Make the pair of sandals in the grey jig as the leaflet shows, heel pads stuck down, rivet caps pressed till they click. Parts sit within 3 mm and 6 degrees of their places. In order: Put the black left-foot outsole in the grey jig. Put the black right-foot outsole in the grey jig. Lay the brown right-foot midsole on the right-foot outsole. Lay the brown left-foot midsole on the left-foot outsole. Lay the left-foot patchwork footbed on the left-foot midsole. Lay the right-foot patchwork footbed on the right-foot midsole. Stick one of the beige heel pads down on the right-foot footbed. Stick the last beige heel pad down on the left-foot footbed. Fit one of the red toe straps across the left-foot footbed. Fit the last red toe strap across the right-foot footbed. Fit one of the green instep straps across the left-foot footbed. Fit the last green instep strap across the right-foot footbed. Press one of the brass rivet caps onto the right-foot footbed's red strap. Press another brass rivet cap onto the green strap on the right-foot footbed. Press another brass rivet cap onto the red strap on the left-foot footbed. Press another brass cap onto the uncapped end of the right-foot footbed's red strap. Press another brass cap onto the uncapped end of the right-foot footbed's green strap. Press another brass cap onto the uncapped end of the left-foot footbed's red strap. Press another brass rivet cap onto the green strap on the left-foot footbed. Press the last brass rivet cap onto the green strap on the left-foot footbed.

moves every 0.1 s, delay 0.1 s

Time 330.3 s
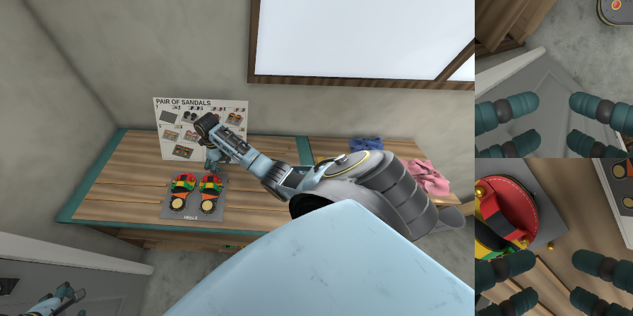C553 R483654353517598489557499582026t519479609i519521609m481521609r481479609e531609309 L392652236489598513563517424022t519519609i519481609m481481609r481519609e452618178 E460553

Rt500498503i500501503m500502503r500498503
Rt500489513i500511513m500511513r500489513
Rt500475520i500527521m500527521r500473521
Rt500462518i500538519m500538519r500462519
Rt500467509i500533511m500533511r500467511
Ri500520503m500520503r500480503
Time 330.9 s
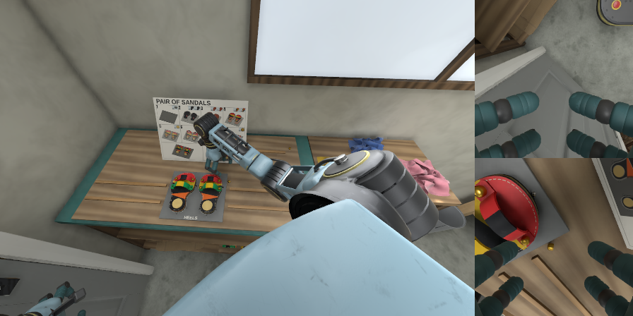C553 R483654353517598489557499582074t519454630i519544629m481544629r481456629e531609309 L392652236489598513563517424022t519519609i519481609m481481609r481519609e452618178 E460553

Ri500510499m500510499r500490499
hold
hold
R502498498500495501500t500512500i500489500m500488500r500512500
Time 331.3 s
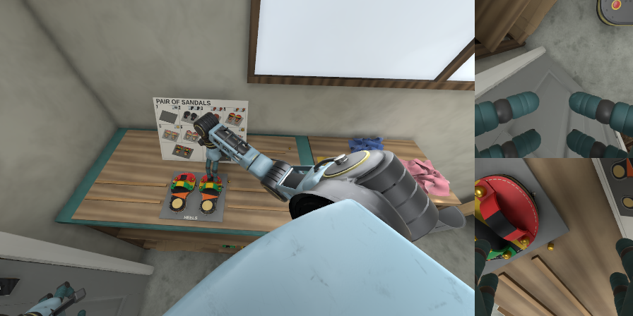C553 R483654353517598489557499582112t519434631i519565631m481565631r481435631e531609309 L392652236489598513563517424022t519519609i519481609m481481609r481519609e452618178 E460553

R505497496500489502500i500488500m500488500r500512500
R510497491500480504500t500511500i500489500m500488500r500511500
R515498487499472505500t500510499i500490499m500490499r500510499
R517502485498467506500t500511500i500489500m500489500r500511500
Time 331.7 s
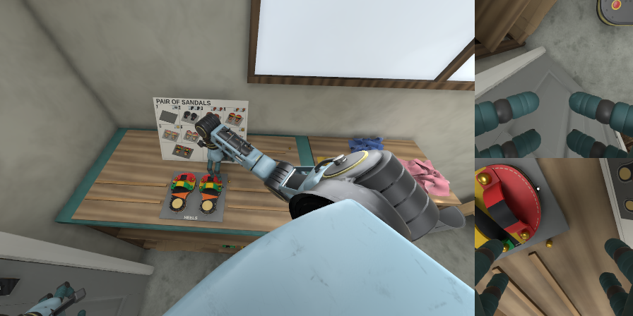C553 R485653351515598492541501591087t519448631i519552631m481551631r481448631e536610308 L392652236489598513563517424022t519519609i519481609m481481609r481519609e453618178 E460553

R517506486497466506500t500511500i500489500m500489500r500511500
R513509490497472505500t500512500i500488500m500488500r500512500
R507509494498479504500t500511500i500489500m500488500r500512500
R504506497t500511500i500489500m500488500r500511500
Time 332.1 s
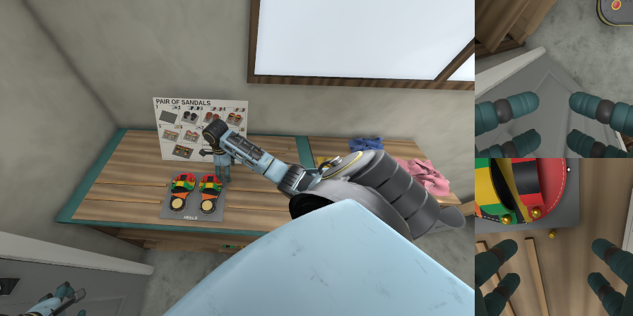C553 R489656347512599494509505599060t519463631i519539631m481538631r481461631e544611307 L392652236489598513563517424022t519519609i519481609m481481609r481519609e452618178 E460553

R502502498t500512500i500488500m500488500r500512500
R503499498500499500500t500512500i500488500m500488500r500512500
R504498498500501499500t500512500i500488500m500488500r500512500
R505498498501503499500t500506500i500489500m500494500r500508500
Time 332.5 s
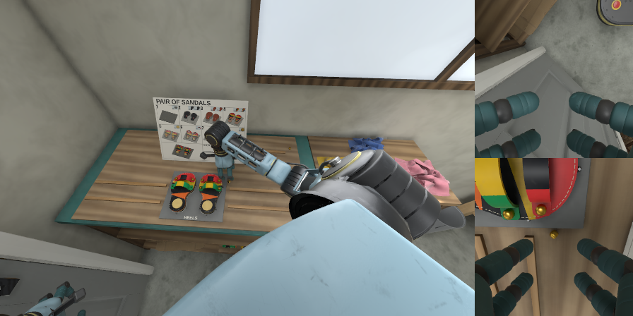C553 R490656347512599494505505600032t519477631i519526631m481525631r481475631e546611307 L392652236489598513563517424022t519519609i519481609m481481609r481519609e452618178 E460553

R506498497501504499500t500504500i500494500m500494500r500506500
R508499497501504499500t500503499i500496499m500496499r500504499
R509500496501504499500t500509497i500490496m500488496r500512496
R509502496502505499500t500501500i500498500m500498500r500502500
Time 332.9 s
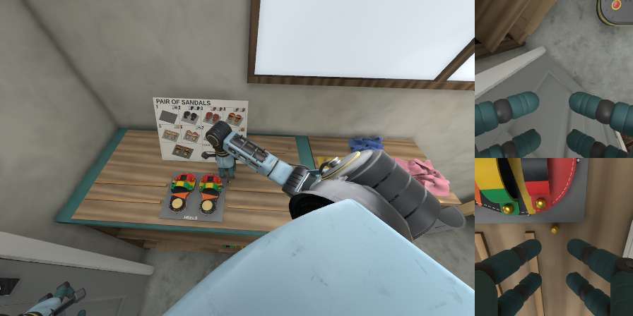C553 R492656346513599495509504600018t519484630i519518630m481518630r481482630e547612306 L392652236489598513563517424022t519519609i519481609m481481609r481519609e452618178 E460553

R509505496502506499500
R508508497502506498500
R506510497502506498500
R504510498502505498500t500499500
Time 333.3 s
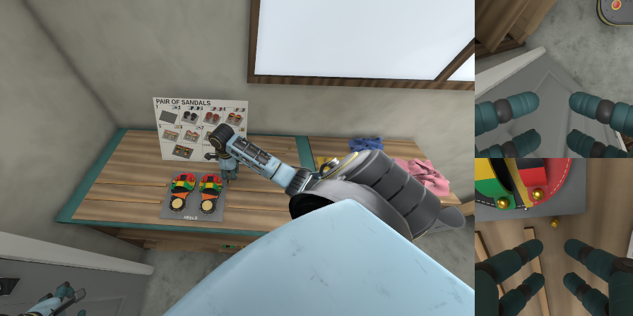C553 R494658346514599496515502599019t519483631i519517631m481517631r481483631e549612304 L392652236489598513563517424022t519519609i519481609m481481609r481519609e452618178 E460553

R502509499501505499500
R501509499501504499500
R501508499501503499500
R501507499
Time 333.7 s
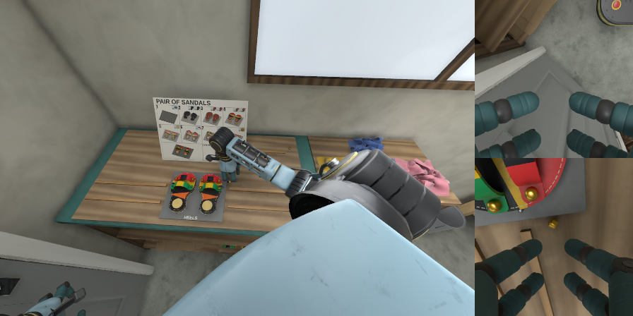C553 R494661345515599497520500598020t519482631i519518631m481518631r481482631e549613303 L392652236489598513563517424022t519519609i519481609m481481609r481519609e452618178 E460553

R501506499501501500500
R501505499
R501504499
hold
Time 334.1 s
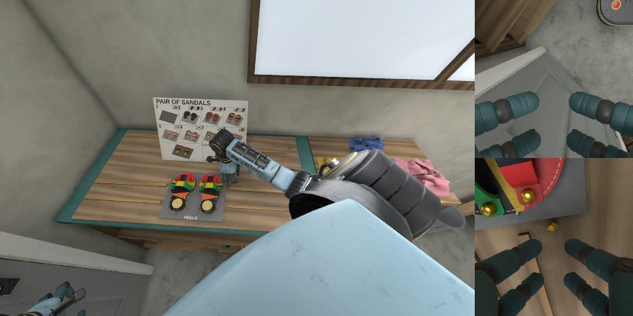C553 R495663345515599497521499598020t519482631i519518631m481518631r481482631e549613303 L392652236489598513563517424022t519519609i519481609m481481609r481519609e452618178 E460553

hold
R500500499
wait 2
R500507499500501500500
R500514498499502500500
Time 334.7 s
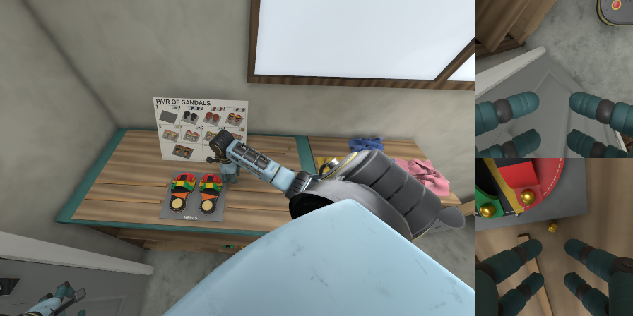C553 R494664345515599497521499598020t519482631i519518631m481518631r481482631e549613302 L392652236489598513563517424022t519519609i519481609m481481609r481519609e452618178 E460553

R500520498
R501521499
R501517499500501500500
R501513499
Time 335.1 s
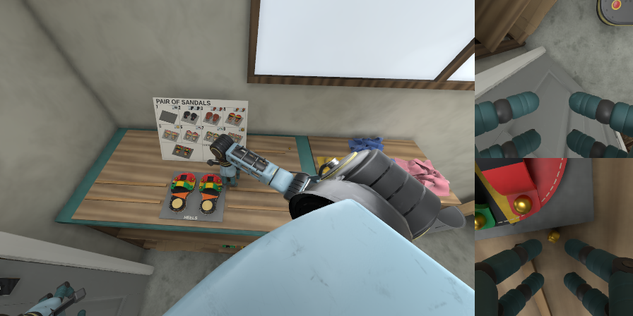C553 R494670345515599496523500597020t519482631i519518631m481518631r481482631e548614302 L392652236489598513563517424022t519519609i519481609m481481609r481519609e452618178 E460553

R501508499
hold
hold
Ri500501500
hold
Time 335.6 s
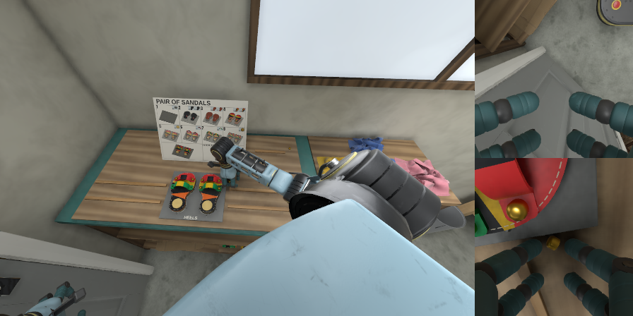C553 R494672345515599496523500597019t519482631i519518631m481518631r481482631e547614301 L392652236489598513563517424022t519519609i519481609m481481609r481519609e452618178 E460553

hold
Rt500505500i500496500m500495500r500505500
hold
Rt500505500m500495500r500505500
Rt500505500i500495500m500495500r500505500
Rt500505500m500495500r500505500
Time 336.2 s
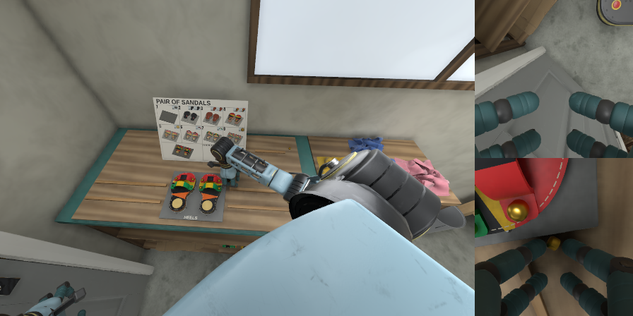C553 R494672345515599496523500597012t519486631i519515631m481513631r481487631e547614301 L392652236489598513563517424022t519519609i519481609m481481609r481519609e452618178 E460553

Rt500505500i500495500m500495500r500505500
Rt500505500i500495500m500495500r500505500
Rt500501500i500500499m500495500r500505500
Rt500503498i500495498m500496498r500504498
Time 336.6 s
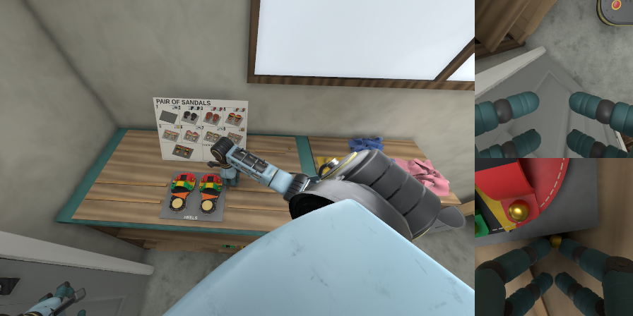C553 R494672345515599496523500597005t519490632i519512632m481507631r481492631e547614302 L392652236489598513563517424022t519519609i519481609m481481609r481519609e452618178 E460553

Rt500506497i500491496m500493496r500507496
hold
Rt500506498m500493497r500507497
hold
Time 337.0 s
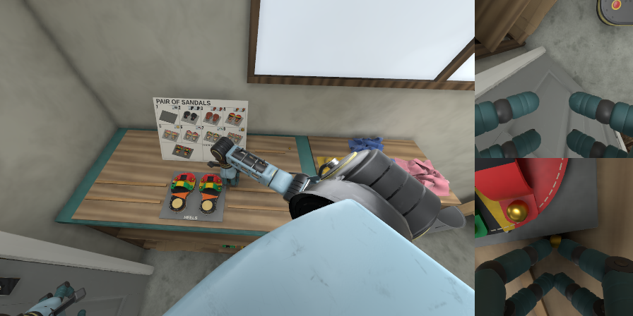C553 R494672345515599496523500597003t519491631i519510631m481506630r481494630e547614301 L392652236489598513563517424022t519519609i519481609m481481609r481519609e452618178 E460553

hold
R501499499
hold
R501497500
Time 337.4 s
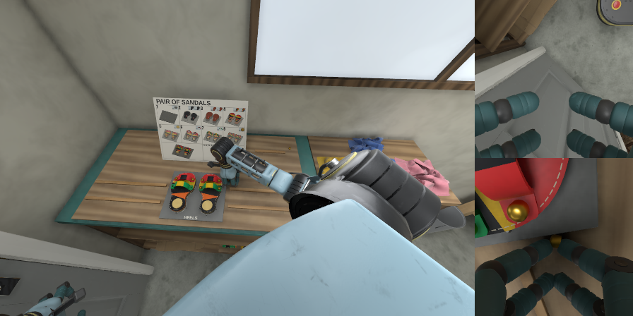C553 R494672345515599496523500597002t519492631i519510631m481506631r481494631e547614301 L392652236489598513563517424022t519519609i519481609m481481609r481519609e452618178 E460553

R500497500
R500497500
Rt500504499i500493498m500495498r500506498
Rt500502499i500495498m500497498r500503498
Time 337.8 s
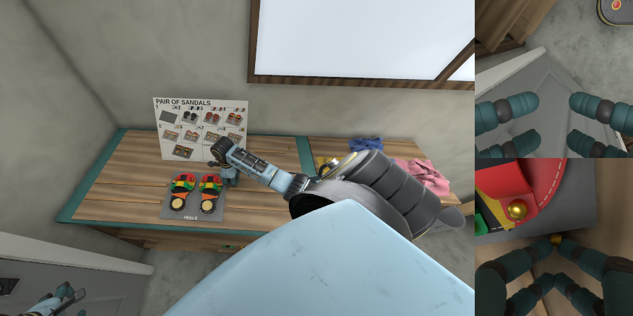C553 R494671345515599496523500597002t519492631i519510631m481506631r481494631e547614301 L392652236489598513563517424022t519519609i519481609m481481609r481519609e452618178 E460553

hold
Rt500503499i500495498
hold
hold
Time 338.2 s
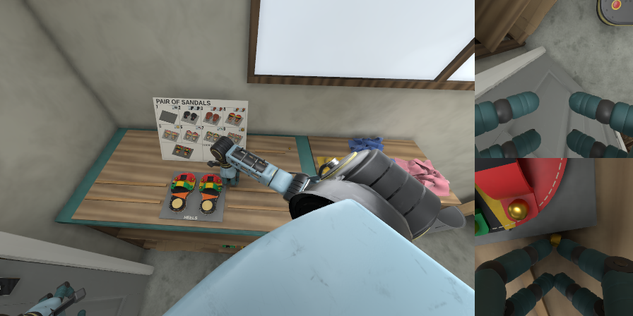C553 R494671345515599496523500597003t518491631i519510631m481506630r481493630e547614301 L392652236489598513563517424022t519519609i519481609m481481609r481519609e452618178 E460553

R502499499500502500500
R503499499500504500500
R504499499500506500500
R504499500500507500500
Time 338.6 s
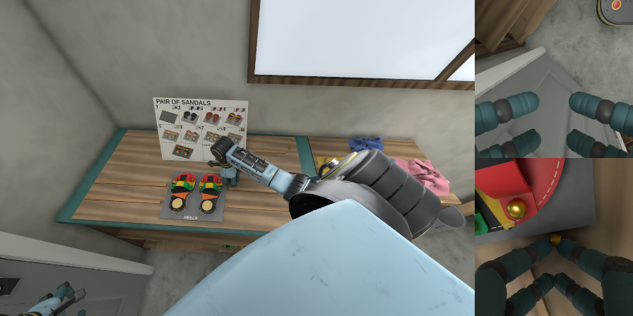C553 R495671345515599496526500597003t519491631i519510631m481506630r481493630e548614301 L392652236489598513563517424022t519519609i519481609m481481609r481519609e452618178 E460553

R505499500500508500500
R505499500500509500500
R505499500500510500500
R505499500500510500500
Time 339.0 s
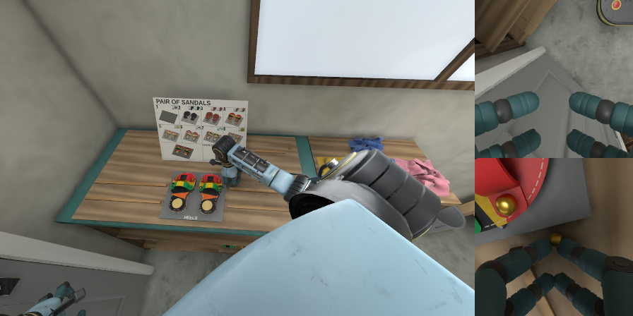C553 R496671345515599494534500594003t518491631i519510631m481506630r481493630e548614300 L392652236489598513563517424022t519519609i519481609m481481609r481519609e452618178 E460553

R506499500501510500500
R506499500501510500500
R506499500500509500500
R505499500500509500500
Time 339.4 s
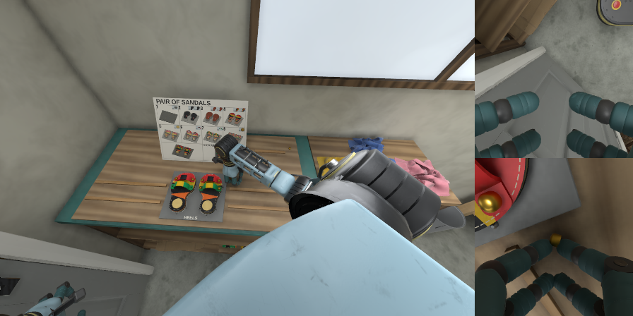C553 R498671346514599493545500589003t518491631i519510631m481506630r481493630e548615299 L392652236489598513563517424022t519519609i519481609m481481609r481519609e452618178 E460553

R505499501500510500500
R505499501500510500500e502500500
R505499500500510500500
R505499500500509500500
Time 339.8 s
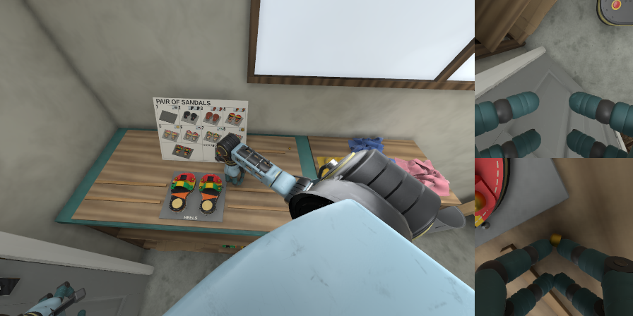C553 R499671346513599491554500584003t519491631i519510631m481506630r481493630e549615299 L392652236489598513563517424022t519519609i519481609m481481609r481519609e452618178 E460553

R505499500500510500500
R505500500500510500500
R505500500500510500500
R505500500500509500500
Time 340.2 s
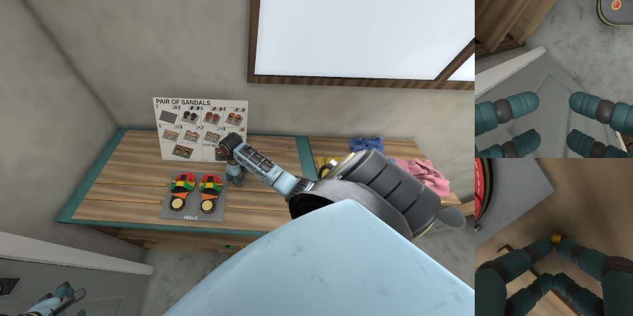C553 R500671346512599490563500578003t519491631i519510631m481506630r481493630e549615298 L392652236489598513563517424022t519519609i519481609m481481609r481519609e452618178 E460553

R505499500500509500500
R505499501500510500500
R505499501500510500500
R505499501500510499500
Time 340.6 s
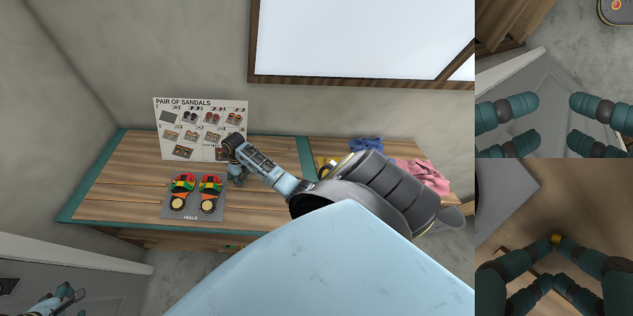C553 R502671347511599489571501571003t519491631i519510631m481506630r481493630e549616297 L392652236489598513563517424022t519519609i519481609m481481609r481519609e452618178 E460553

R505499501500509499500
R505499500501509500500
R505500500501510500500
R505500500500510500500
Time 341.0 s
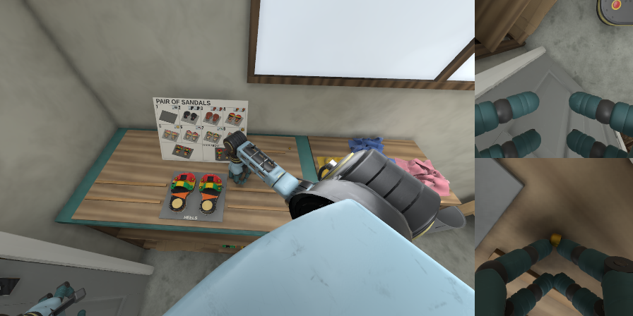C553 R503670347510599488578500563003t519491631i519510631m481506630r481493630e549616296 L392652236489598513563517424022t519519609i519481609m481481609r481519609e452618178 E460553

R505500501500510500500t500504498i500496499r500504499
R505500501500509500500
R505500501500509500500
R505499501500510500500
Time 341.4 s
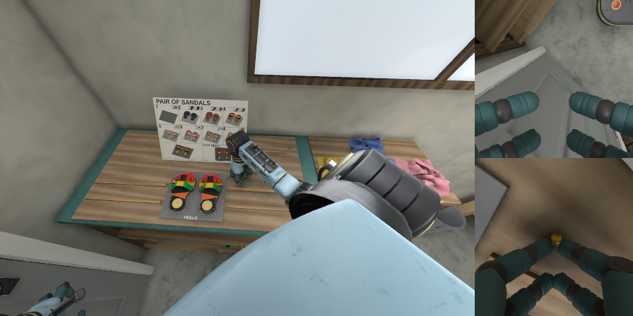C553 R505671347508599487584500554003t518492631i519511631m481506630r481493630e549616295 L392652236489598513563517424022t519519609i519481609m481481609r481519609e452618178 E460553

R505499500500510500500
R505499500500510500500
R504500501500510500500
R504500501500509500500
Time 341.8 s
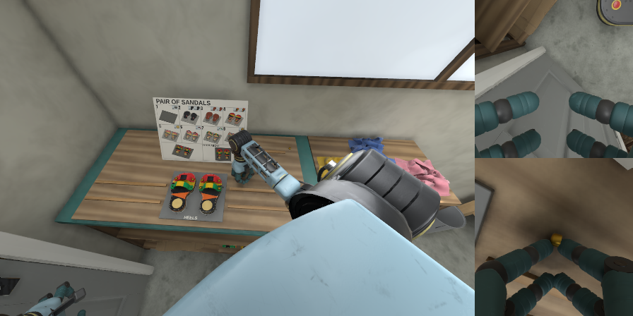C553 R506671348507599486589501545003t519492631i519511631m481507630r481494631e548617294 L392652236489598513563517424022t519519609i519481609m481481609r481519609e452618178 E460553

R504500501500509500500
R505500501500510500500
R505500501501510500500
R505500501501510499500
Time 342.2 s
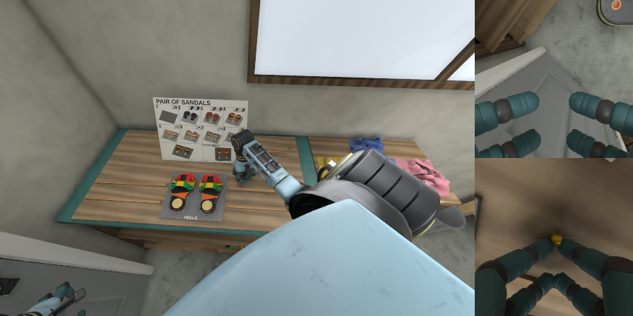C553 R507671348505599485594501535003t519492631i519511631m481507630r481494631e548617293 L392652236489598513563517424022t519519609i519481609m481481609r481519609e452618178 E460553

R504500501500509499500
R504500501500509500500
R504500501500510500500
R505500501500510500500
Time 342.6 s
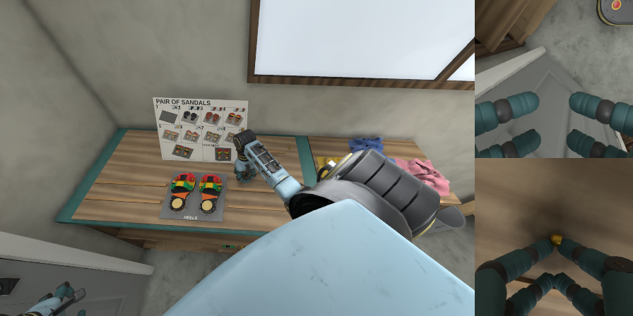C553 R508671349504599485596500526003t519492631i519511631m481507630r481494631e548617293 L392652236489598513563517424022t519519609i519481609m481481609r481519609e452618178 E460553

R505500501500510500500
R505500501500510500500
R505500501500510500500t500502500i500494498m500496499
R504500501500509500500
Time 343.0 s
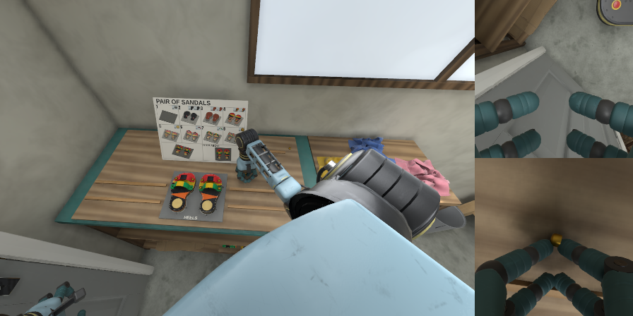C553 R510671350502599484599500514003t519492631i519511631m481507630r481494631e547618292 L392652236489598513563517424022t519519609i519481609m481481609r481519609e452618178 E460553

R504500501500509500500
R504500501500508500500
R503502500
R502503499
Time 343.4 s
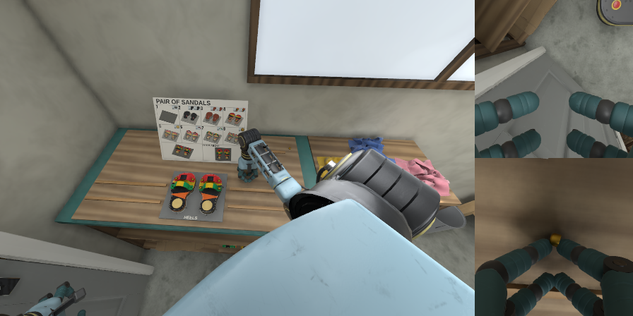C553 R511671350500599484600500504003t518491632i519510631m481507631r481494631e547618291 L392652236489598513563517424022t519519609i519481609m481481609r481519609e452618178 E460553

R501503499
hold
hold
hold
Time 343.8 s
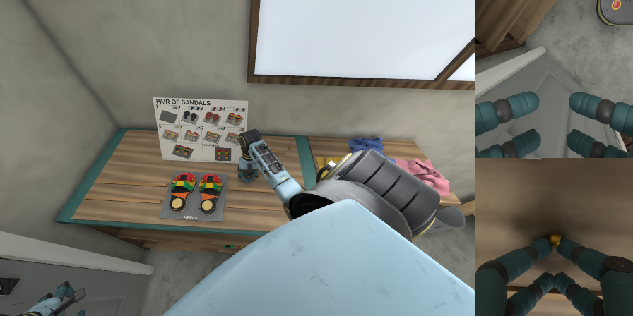C553 R511672350500599484600500503003t518491631i519510631m481507631r481494631e547618291 L392652236489598513563517424022t519519609i519481609m481481609r481519609e452618178 E460553

Rt500502499i500498499m500498499r500502499
Rt500499500i500499500m500501500r500501500
Rt500497500i500502500m500502500r500498500
Rt500495500i500504500m500504500r500495500
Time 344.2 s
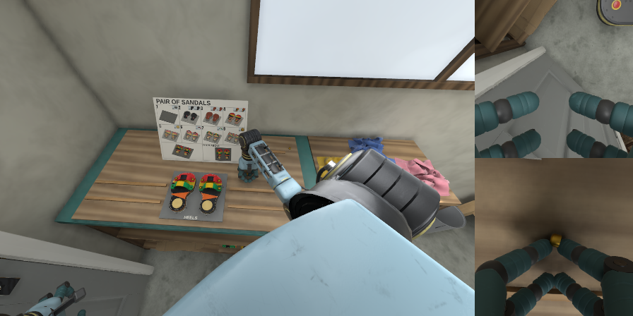C553 R511672350500599484600500503004t518490631i519511631m481508631r481493631e547618291 L392652236489598513563517424022t519519609i519481609m481481609r481519609e452618178 E460553

Rt500489500i500511500m500510500r500489500
Rt500489500i500512500m500510500r500490500
Rt500490500i500512500r500492500
Rt500493500i500510500
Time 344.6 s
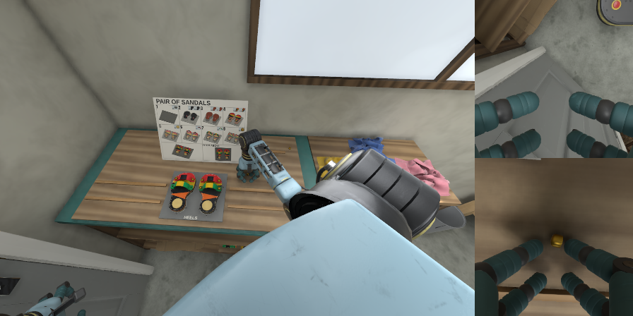C553 R511672350500599484600500503024t518480631i519520631m481517631r481483631e547618291 L392652236489598513563517424022t519519609i519481609m481481609r481519609e452618178 E460553

hold
Rt500501500i500498500m500497499r500503499
Rt500511497i500483496m500485495r500515495
Rt500521492i500468487m500472486r500529486
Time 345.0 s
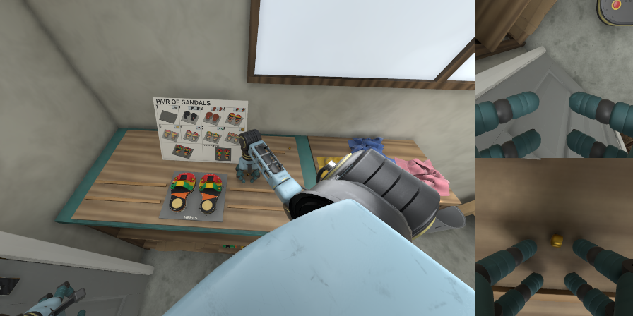C553 R511672350500599484600500503030t518478631i519524630m481517630r481483630e547618291 L392652236489598513563517424022t519519609i519481609m481481609r481519609e452618178 E460553

R501499499t500526488i500462479m500465478r500535478e503499502
R500496499t500493503i500508504m500513504r500487504
R500492499t500487506r500486505
R500488499
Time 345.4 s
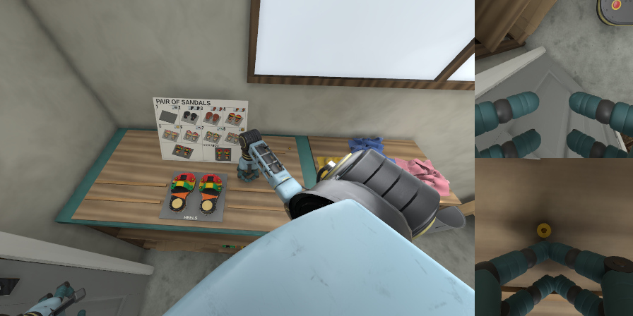C553 R511671350500599484600500503008t518486629i519509628m481511629r481489629e547618291 L392652236489598513563517424022t519519609i519481609m481481609r481519609e452618178 E460553

R501484500
R501481500m500503501
R501482500
hold
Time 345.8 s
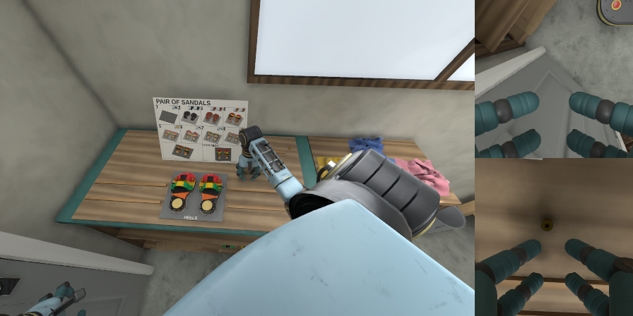C553 R511666350500599484600500503021t518481631i519518631m481519631r481481631e548618292 L392652236489598513563517424022t519519609i519481609m481481609r481519609e452618178 E460553

hold
hold
hold
hold
R500498499501496500500
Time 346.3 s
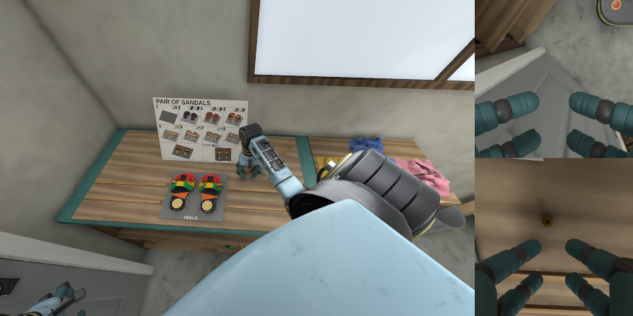C553 R511665350500599484600500503021t518481631i519518631m481519631r481481631e547618292 L392652236489598513563517424022t519519609i519481609m481481609r481519609e452618178 E460553

R499497500501491500500
R497497502502482500500
R495497505503474500500
R493498507504466501500
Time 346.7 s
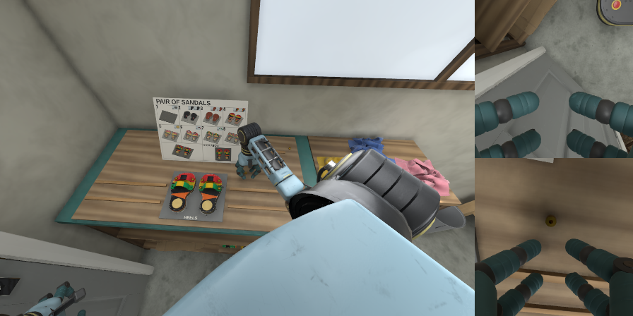C553 R511664351502599486599500515021t518481631i519518631m481519631r481481631e548617293 L392652236489598513563517424022t519519609i519481609m481481609r481519609e452618178 E460553

R491498508504461502500
R491498509504458502500
R491499509504457503500
R491501509504457503500
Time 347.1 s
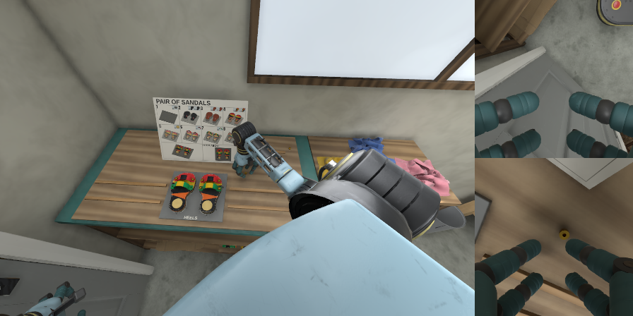C553 R508664354506599492584500554021t518481631i519518631m481519631r481481631e551615297 L392652236489598513563517424022t519519609i519481609m481481609r481519609e452618178 E460553

R492503508504456504500
R493506507503456504500e514491514
R494508506502457505500
R496510505502461504500
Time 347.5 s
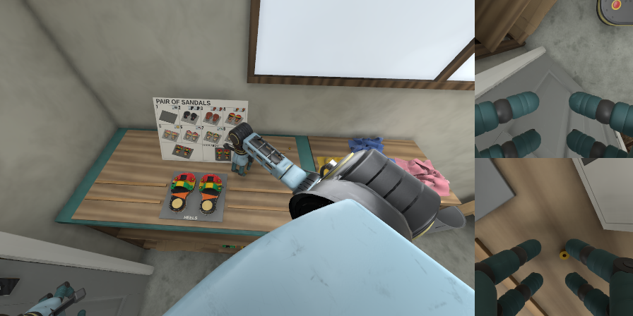C553 R505665357505600499544499590021t518481631i519518631m481519631r481481631e555612302 L392652236489598513563517424022t519519609i519481609m481481609r481519609e452618178 E460553

R498509503501466504500
R499508501501473504500
R500506500501480503500
R501507499501488502500
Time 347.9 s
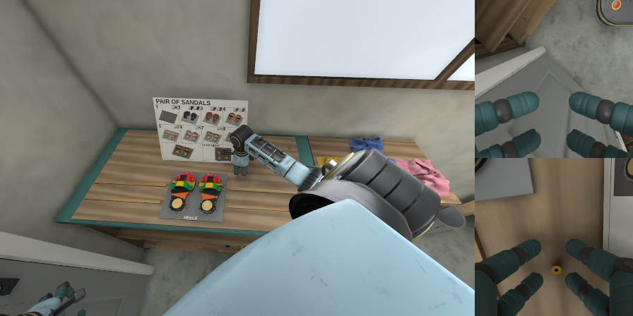C553 R504668358501600501512499599021t518481631i519518631m481519631r481481631e558610304 L392652236489598513563517424022t519519609i519481609m481481609r481519609e452618178 E460553

R501509499500494501500
R500510499
R500509499
R500508499
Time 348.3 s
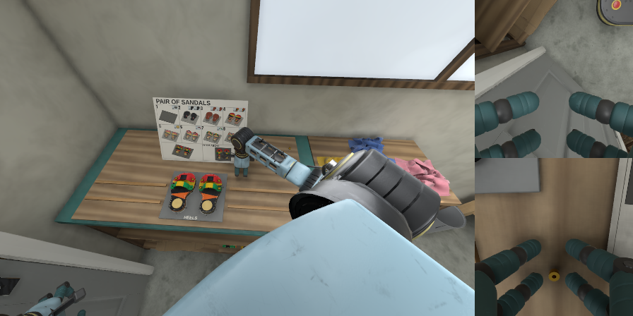C553 R504671358500600500506500600021t518481631i519518631m481519631r481481631e558610304 L392652236489598513563517424022t519519609i519481609m481481609r481519609e452618178 E460553

R500506499
R500504499
hold
hold
